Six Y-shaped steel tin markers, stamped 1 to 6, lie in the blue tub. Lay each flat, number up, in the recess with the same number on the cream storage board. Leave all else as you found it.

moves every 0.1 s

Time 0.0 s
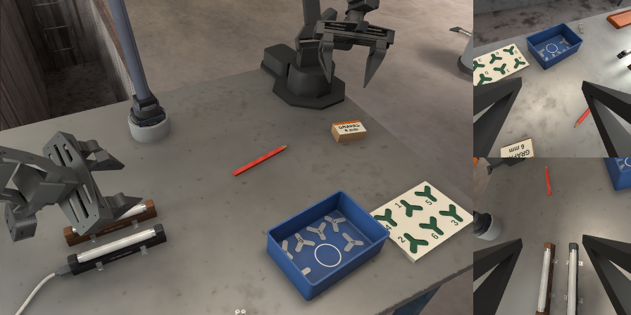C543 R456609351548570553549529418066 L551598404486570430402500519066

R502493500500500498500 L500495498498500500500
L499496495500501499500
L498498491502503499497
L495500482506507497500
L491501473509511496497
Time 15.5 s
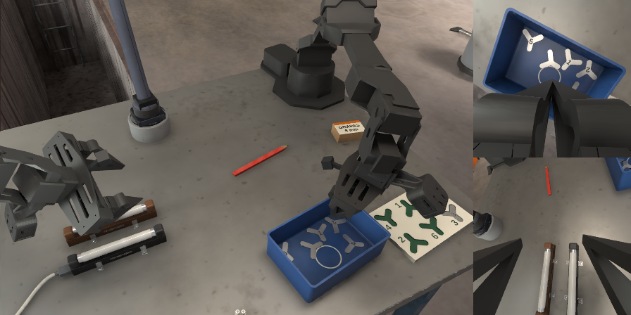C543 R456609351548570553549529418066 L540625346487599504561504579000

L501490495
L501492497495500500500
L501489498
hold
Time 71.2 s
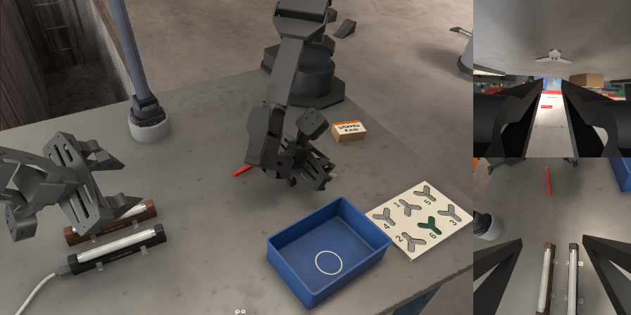C543 R456609351548570553549529418066 L552639395583539540458498591020

L498450497496501506500
L499437498497502513500
L503446499500507524500
L507465500502513535500
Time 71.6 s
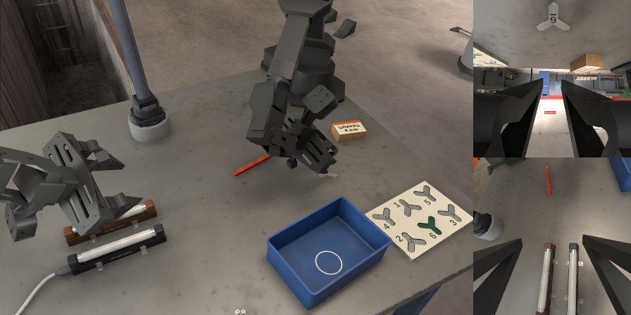C543 R456609351548570553549529418066 L551626395579548538461492592020

L509482499502519542500
L508491498501522545500
L506495498498525545500
L504496498496527544500
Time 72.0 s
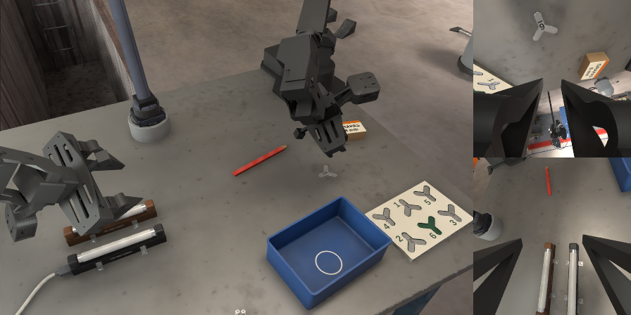C543 R456609351548570553549529418066 L554624395556579526493474596020

L503497498493528542500
L501497498491528539500
L500498498489525534500
L499500498489521528500
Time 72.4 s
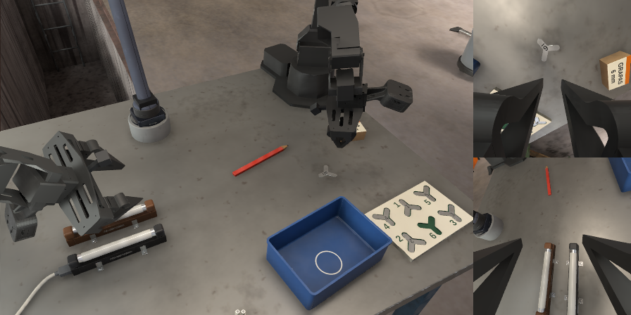C543 R456609351548570553549529418066 L555626394521597509536484592020

L498506498491514519500
L498511498495507511500
L498509499
L499504499
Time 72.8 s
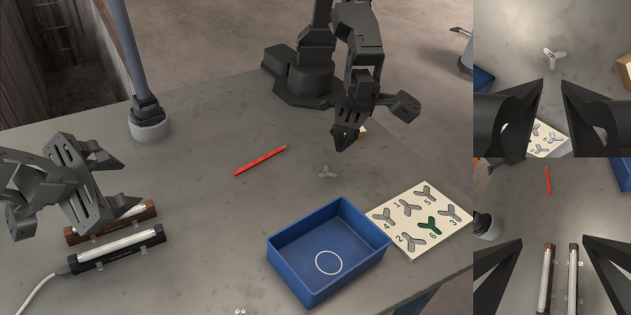C543 R456609351548570553549529418066 L554629394505600501548496587020

hold
L500500499499500501500
hold
L500501500
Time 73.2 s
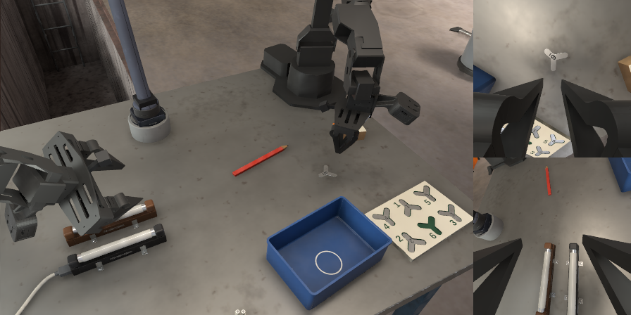C543 R456609351548570553549529418066 L554630394504600501549497587020

L499507500
L497515500499499500500
L497525500500498501500
L497532500
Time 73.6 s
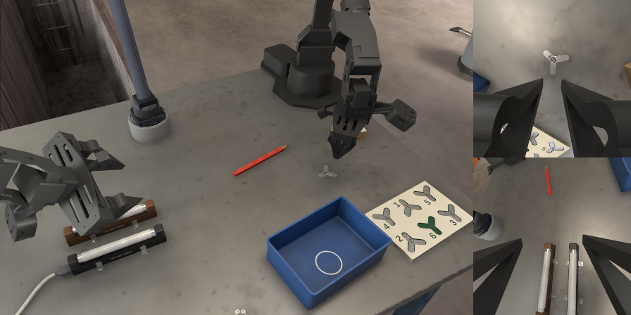C543 R456609351548570553549529418066 L554635394504600501548497588020

L498534500
L498533500
L498528499499501500500
L498523499
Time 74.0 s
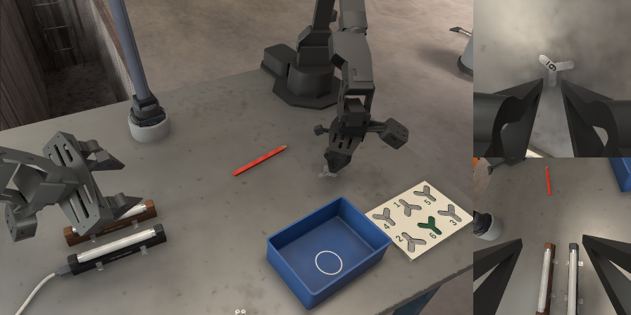C543 R456609351548570553549529418066 L553645394503600501547497588020

L498516499
L499511499
L499506499
hold
hold
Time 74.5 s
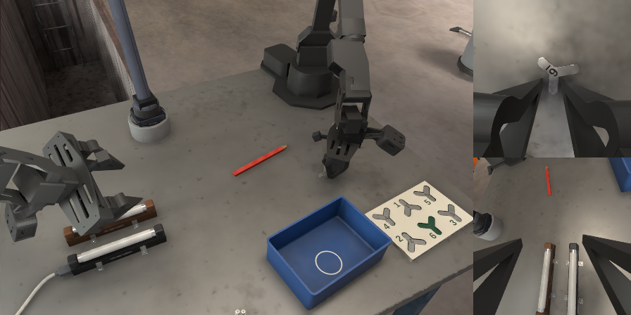C543 R456609351548570553549529418066 L553649394503600501548498588020

L499502500499501500480
hold
hold
hold
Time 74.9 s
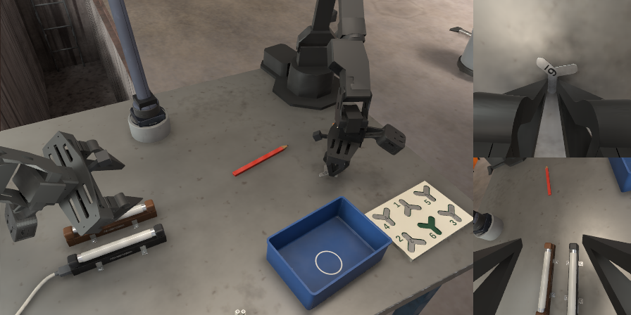C543 R456609351548570553549529418066 L554649395503600501548498588009

hold
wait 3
L499487496498500500500
L499471494497500500500
L500450494496500500500
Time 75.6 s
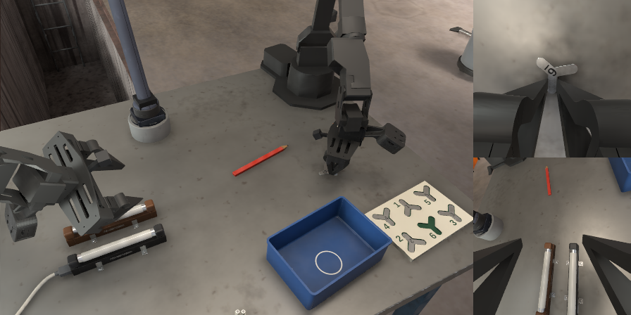C543 R456609351548570553549529418066 L554647395504600502548497588009

L502431490494498499500
L509425487494491499500
L518431483496482499500
L530452477497471499500
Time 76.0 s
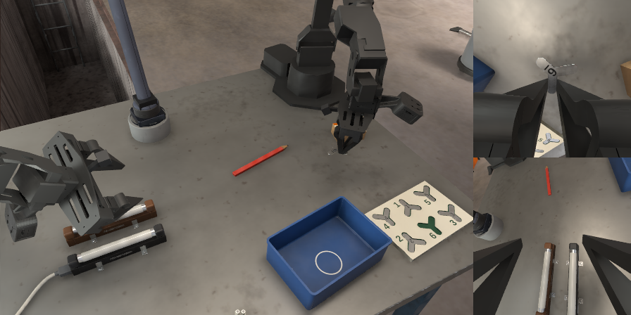C543 R456609351548570553549529418066 L556628392504600500537498593009

L538474471498463499500
L542491468498458499500
L542499466498457499500
L542499465497456498500
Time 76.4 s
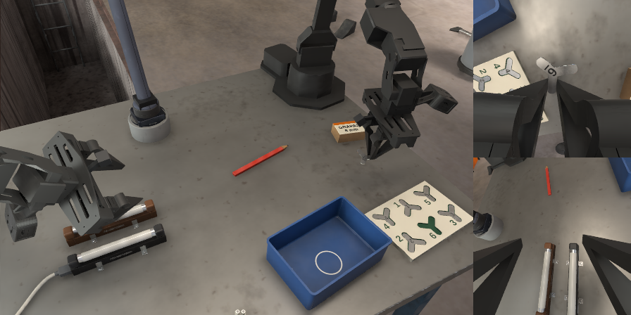C543 R456609351548570553549529418066 L569626383505600502490499600009

L542498465497456498500
L541497464497456498500
L541497464497457498500
L541497465496457497500
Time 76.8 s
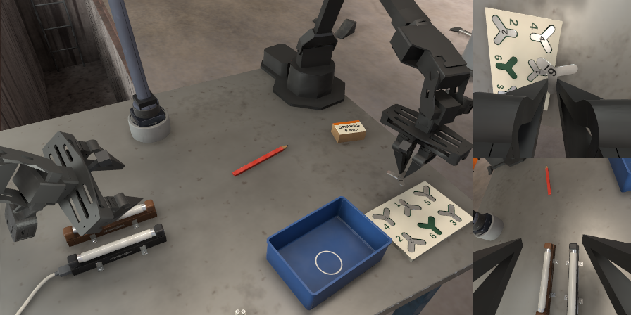C543 R456609351548570553549529418066 L581627373505600503443500582009

L540499466496457497500
L538507467496460497500
L533517470496466497500
L524529478497477498500
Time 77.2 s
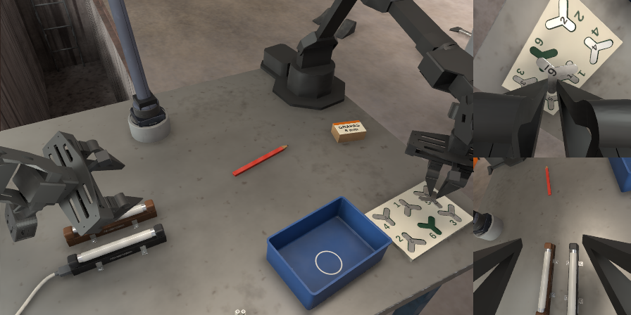C543 R456609351548570553549529418066 L591631365506600504415503553009

L514535487498488499500
L507531492
L503522495
L501512498
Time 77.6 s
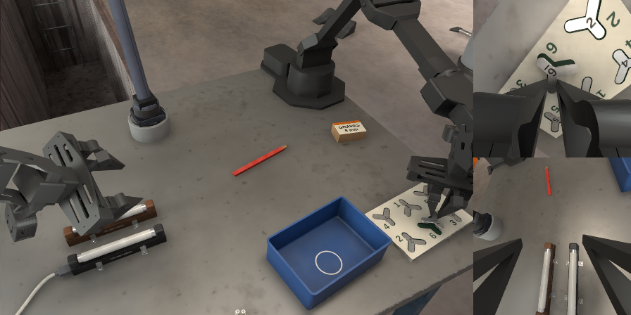C543 R456609351548570553549529418066 L594642362507600504410504544009

L501504499
hold
hold
L501499497499501499500
L501500495
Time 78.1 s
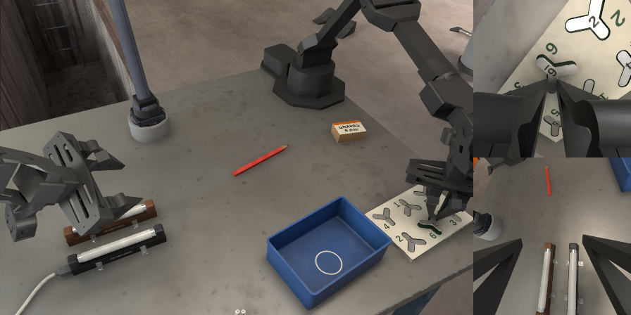C543 R456609351548570553549529418066 L594644361507600504410504544009

L501500496499502499500
L501498496
L501496496
L501496496
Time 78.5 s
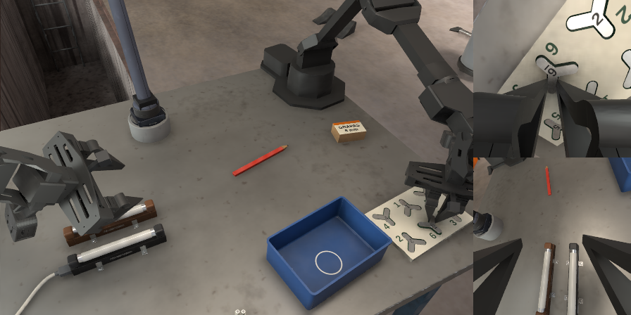C543 R456609351548570553549529418066 L595646361507600504411504545009

hold
hold
hold
L500496497499500500510
L500496497499500500505
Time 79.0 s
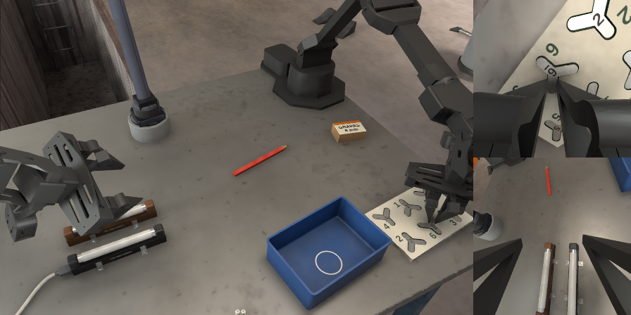C543 R456609351548570553549529418066 L595646361507600504411504545013

hold
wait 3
L501479495497500499536
L502462494496500498500
L501441494494500498500
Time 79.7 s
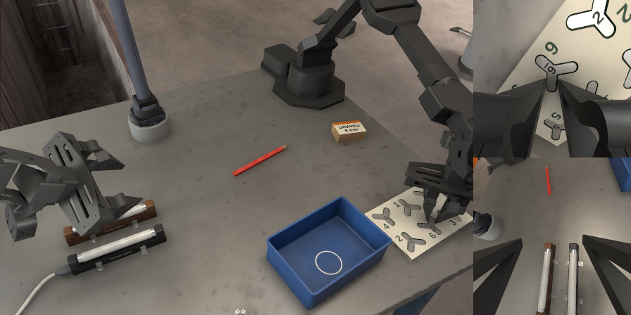C543 R456609351548570553549529418066 L594645362506600506411503545014

L500421495492500498500
L499416500486500496500
L497422505481501495500
L496437510475501493500
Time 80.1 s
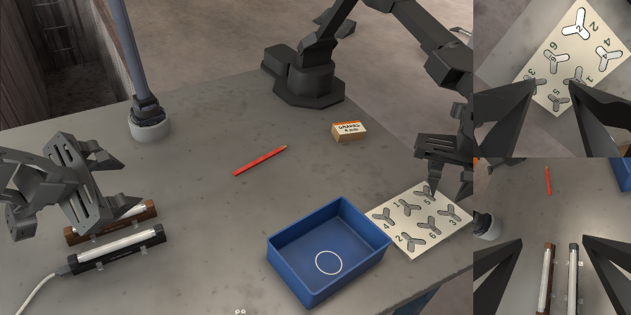C543 R456609351548570553549529418066 L594627362509600497411509544041

L494451513472502493500
L494460515469502492500
L494465517467503491500
L494467517467503491500
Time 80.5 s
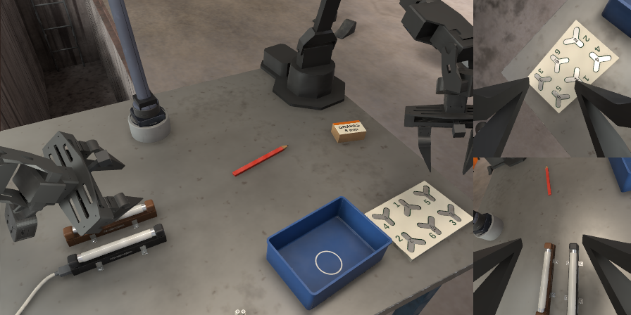C543 R456609351548570553549529418066 L592617367516594469413529541050

L494469517468502491500
L494472515471502492500
L494475513474502493500
L495477511478502494500
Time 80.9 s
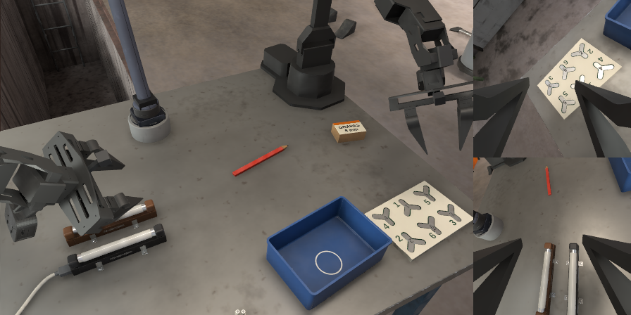C543 R456609351548570553549529418066 L590611372522578442418547532050

L496479509481501495500
L497482506485500497500
L498484504489500498500
L500487502493500498500
